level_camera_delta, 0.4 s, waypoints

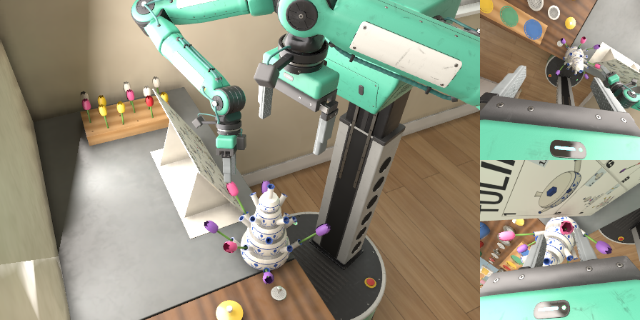R -11 854 845, 4 92 -39, 19 38 90, 48. L 93 442 546, -1 100 0, -68 -1 73, 110. Base. Camera 1862, 1 69 73, 100 -2 0

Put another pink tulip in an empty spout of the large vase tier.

R435424496505500507497 L500500500 B500500500
